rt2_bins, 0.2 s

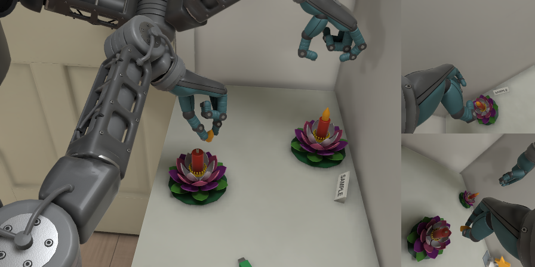R 488 25 153, 21 -24 -95, 79 61 2, 1, tips 15 36 124, 16 60 125, 6 45 63, -10 42 56. L 703 146 245, 0 -6 -100, -100 -1 0, 25, tips 16 -19 107, 16 -75 107, 6 -43 74, -10 -40 66. Base. Camera 539 -572 647, -9 76 -64, 99 11 0

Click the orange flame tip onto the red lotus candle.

0 116 133 125 102 106 134 255 128 128 128 128 128 128 128 128 128 128 128 128 128 128 128 128 128 128 189 128 128 128 128 128 128 128 128 128 128 128 128 128 128 128
